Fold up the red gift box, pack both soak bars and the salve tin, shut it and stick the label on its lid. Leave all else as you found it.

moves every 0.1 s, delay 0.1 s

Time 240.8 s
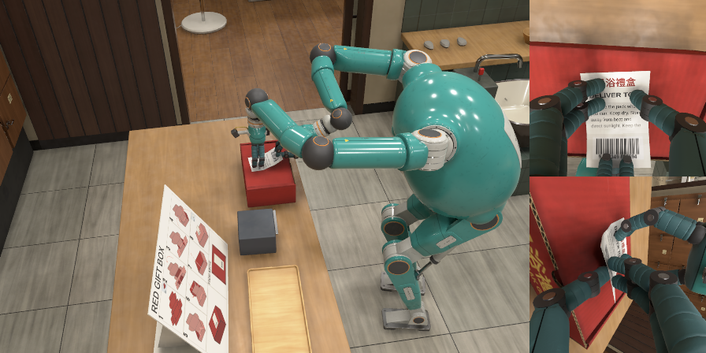C540 R498770602413550495450413497000t500484644i512498645m488500646e540724677 L478778600495600498489501599026t500522645i512479647m488479646e524725540

Lm500500501
L500511500t500498500i500502500
Lt500494498i500506498m500504499
Lt500489496i500509497m500508498
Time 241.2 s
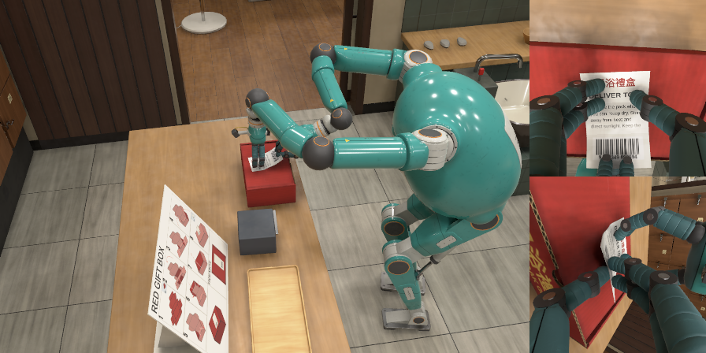C540 R498770602413550495450413497000t500484644i512498645m488500646e540725677 L478778600495600498489501599026t500522645i512479646m488479646e524725540

Lt500489496i500509497m500509498
Lt500493498i500505499
Rt500502499i500499499m500499499 Lt500499501i500501501m500504501
Rt500501500i500499500m500500501 Lt500504502i500497502m500501502
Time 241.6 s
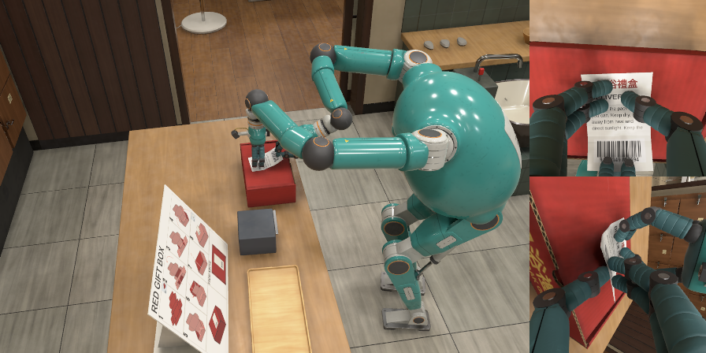C540 R498770602413550495450413497000t500484644i512498645m488500646e540725677 L478779599495600498489502599009t500511641i512487643m488483643e524725540

R499501500t500498500i500501500m500502500 Lt500506503i500495502m500499502
Rt500497500i500503500m500503500 Lt500507503i500494502m500498502
Rt500495500i500504500m500504500 Lt500507503
Rt500493500i500511500m500510500 Lt500508503i500494502m500498502
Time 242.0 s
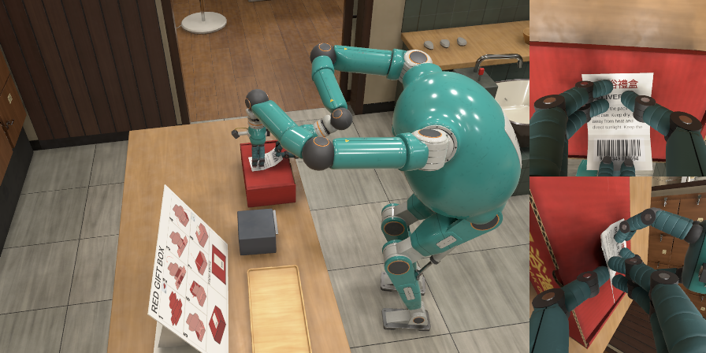C540 R498770602413550495450413497000t500483644i512499645m488501646e540725677 L478779600495600498489502599010t500512642i512487644m488483644e524725540

Rt500493501i500515501m500513501 Lm500498503
Rt500493501i500513501m500511500 Lm500497503
Rt500495501 Lt500507503i500495502
Lm500497502
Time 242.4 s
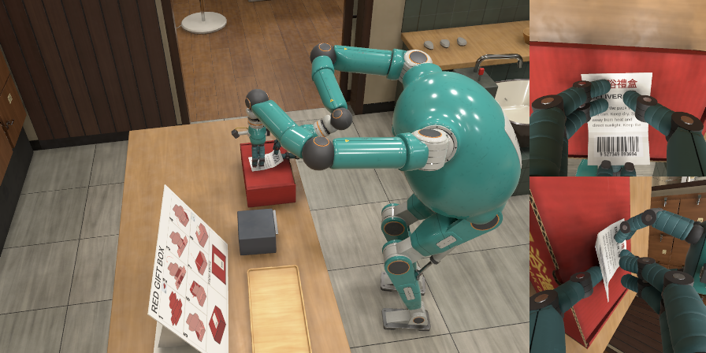C540 R498770602413550495450413497020t500475645i512512646m488512647e540725677 L478779600495600498489502599014t500515643i512484645m488483644e524725540

Ri500502500m500502500
Lt500506502
hold
Rt500502499
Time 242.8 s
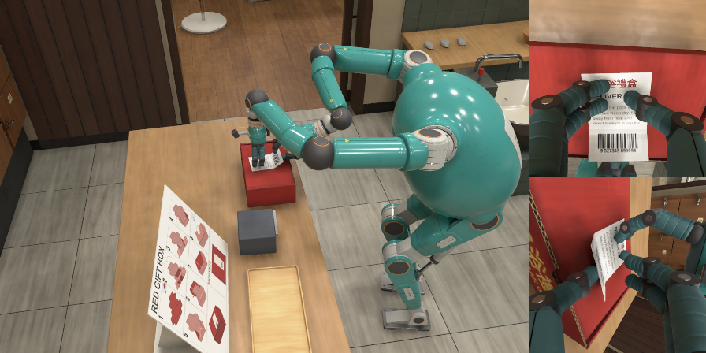C540 R498770602413550495450413497028t500471646i512515646m488516646e540725677 L478779600495600498489501599015t500515643i512484645m488482644e524725540

Lt500506502
Rt500503499
Rt500503500
Rt500503500
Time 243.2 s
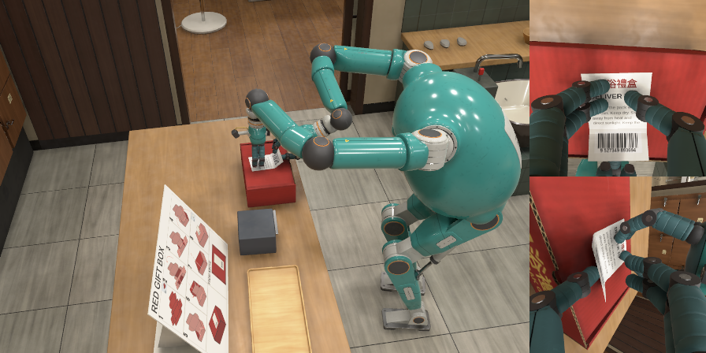C540 R498770602413550495450413497027t500472645i512516646m488516646e540725677 L478779600495600498489501599016t500516643i512484645m488482644e524725540

Rt500503500
hold
hold
Rt500502499
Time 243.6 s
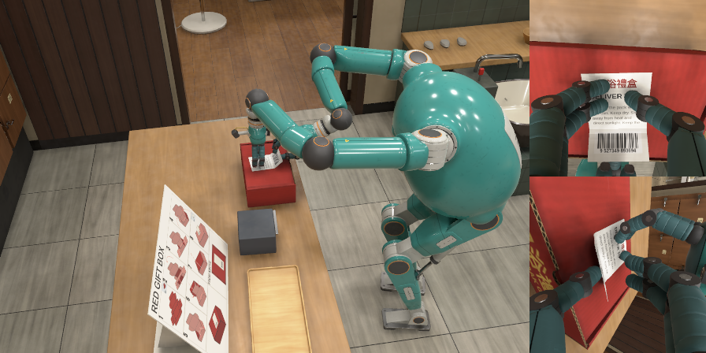C540 R498770602413550495450413497025t500474646i512516646m488516646e540725677 L478779600495600498489501599016t500516643i512484645m488482644e524725540

hold
hold
hold
hold
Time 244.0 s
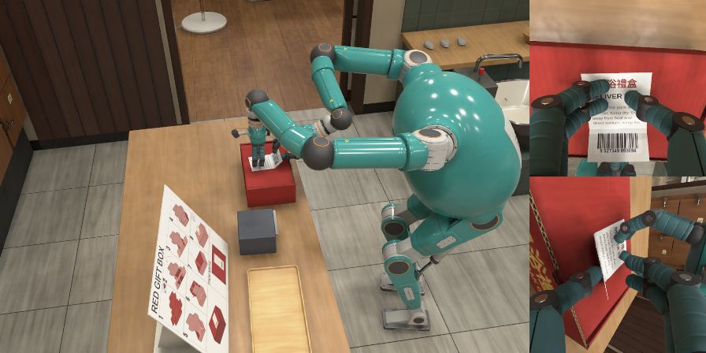C540 R498770602413550495450413497024t500475645i512516646m488516646e540725677 L478779600495600498489501599016t500516643i512484645m488482644e524725540

hold
hold
Rt500501500
Rt500502500
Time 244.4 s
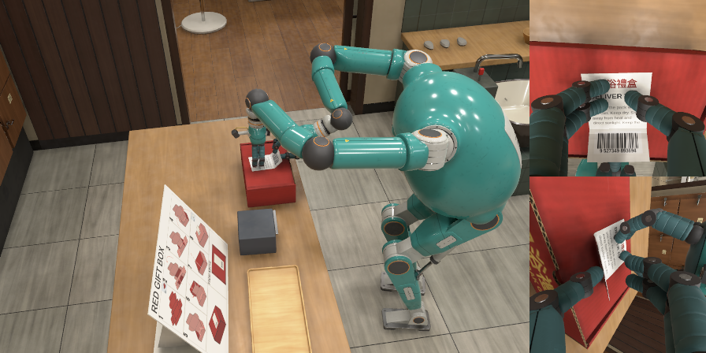C540 R498770602413550495450413497023t500476645i512516646m488516646e540725677 L478779600495600498489501599016t500516643i512484645m488482644e524725540

Rt500504500
Rt500506500
hold
hold
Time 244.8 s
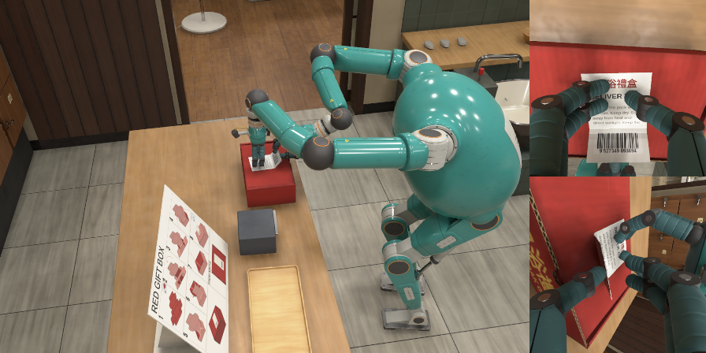C540 R498770602413550495450413497020t500479645i512516646m488516646e540725677 L478779600495600498489501599016t500516643i512484645m488482644e524725540

hold
hold
Rt500493500i500508500m500508500
hold
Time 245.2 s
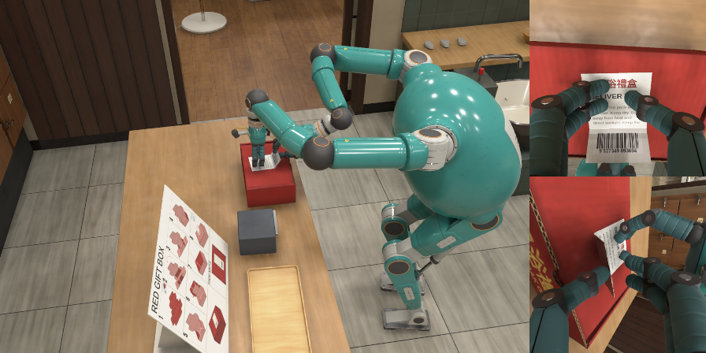C540 R498770602413550495450413497017t500482645i512516646m488516646e540725677 L478779600495600498489501599016t500516643i512484645m488482644e524725540

hold
hold
Rt500492500i500508500m500508500
R499500500
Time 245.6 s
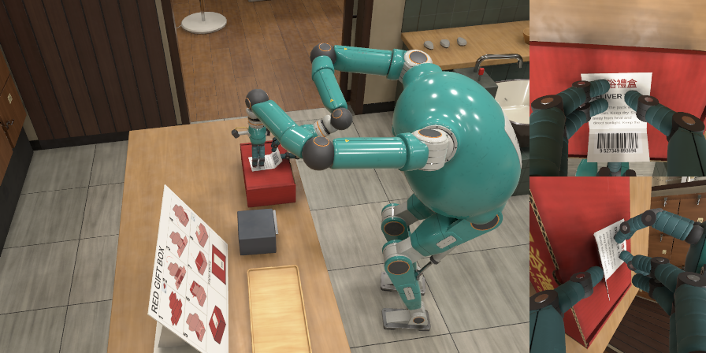C540 R498770602413550495450413497031t500476645i512523646m488523646e540725677 L478779600495600498489501599016t500516643i512484645m488482644e524725540

hold
hold
hold
R498500500
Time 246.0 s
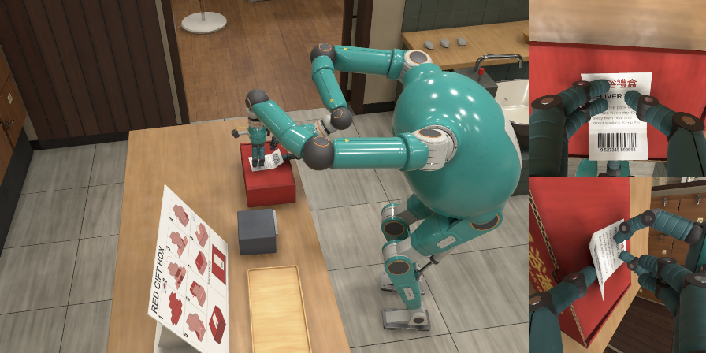C540 R498770602413550495450413497045t500468645i512530646m488530646e540725677 L478779600495600498489501599016t500516643i512484645m488482644e524725540

hold
R498499500
R498498501
R497498501
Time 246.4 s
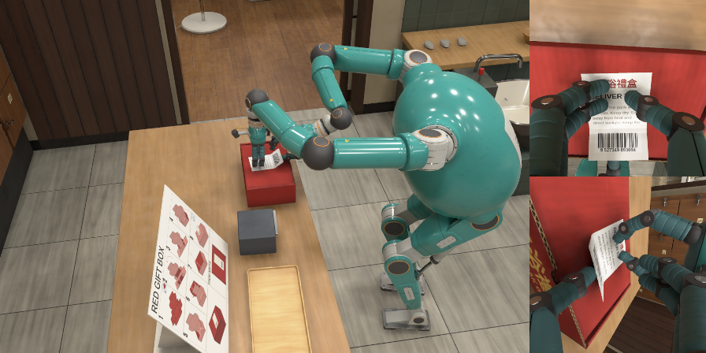C540 R498769602413550495450413497046t500468645i512530646m488531646e540724677 L478779600495600498489501599016t500516643i512484645m488482644e524725540

R497498500
R497498500
hold
hold
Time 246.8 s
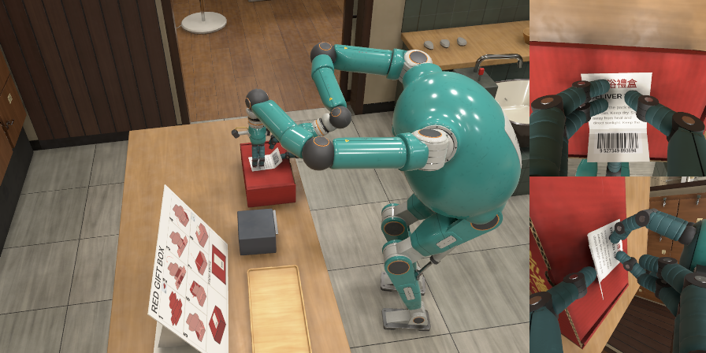C540 R497768602413550495450413497046t500468645i512530646m488531646e540724677 L478779600495600498489501599016t500516643i512484645m488482644e524725540

R499500500
hold
hold
hold
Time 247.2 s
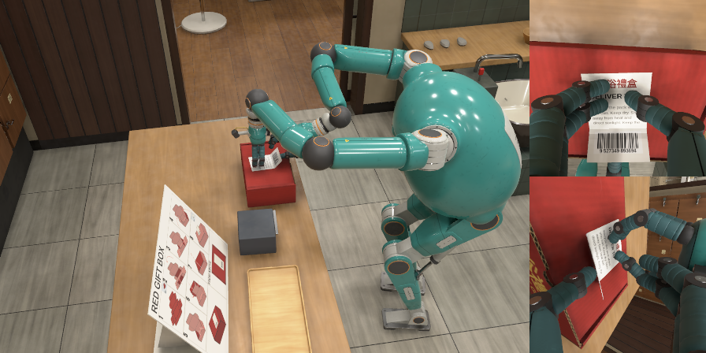C540 R497768602413550495450413497046t500468645i512530646m488531646e540724678 L478779600495600498489501599016t500516643i512484645m488482644e524725540

hold
hold
R498501500
hold
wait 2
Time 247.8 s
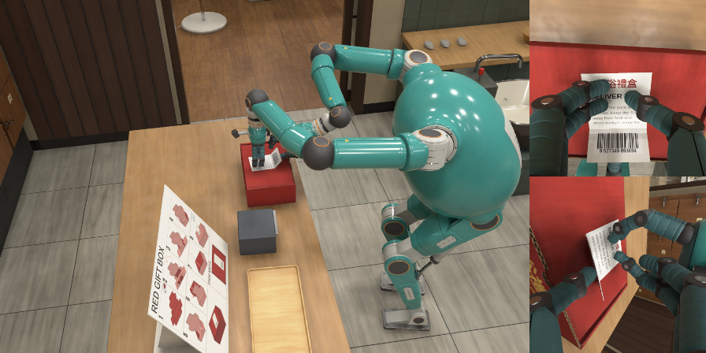C540 R497768602413550495450413497046t500468645i512530646m488531646e540724677 L478779600495600498489501599016t500516643i512484645m488482644e524725540

R503501501
R507501501
R509500501
R509500501e501495499
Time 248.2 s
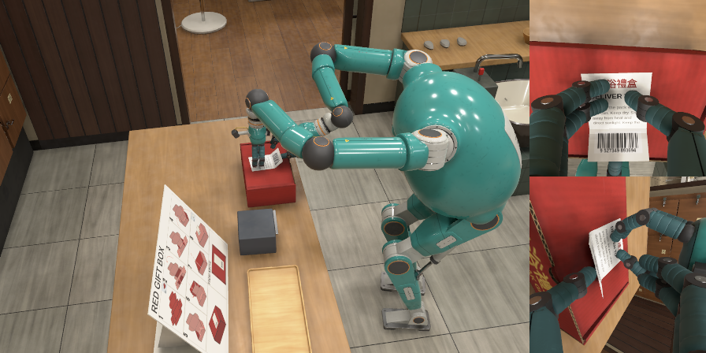C540 R499768602413550495450413497046t500468645i512530646m488531646e540724678 L478779600495600498489501599016t500516643i512483645m488482644e524725540

R509500501e500496499
R509501501 Le500501499
hold
R500497500
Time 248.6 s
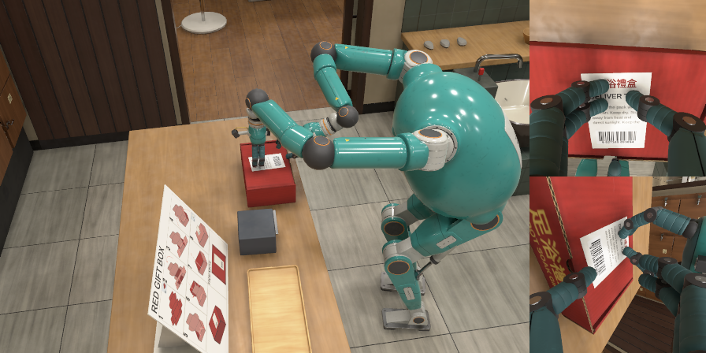C540 R503768603413550495450413497046t500468645i512531646m488531646e540723677 L478778600495600498489501599018t500517643i512483645m488482645e524725540

hold
hold
R502492508 L494501499
R505484518 L489495499
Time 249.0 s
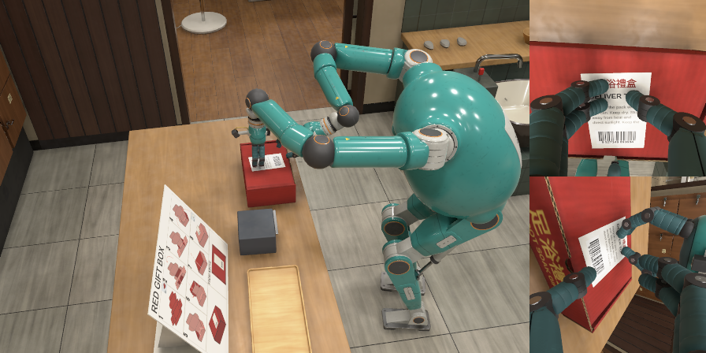C540 R503768603414550495450413497046t500468645i512531646m488531646e540722677 L478778600495600498489501599018t500518643i512482645m488482645e524724540

R504481527500500498500 L489500499
R501483533500500496500 L494508500t500502501i500498501m500498501
R495487539500500493500 L497506499
R488492543500500490500e521491545 L499500499t500502501
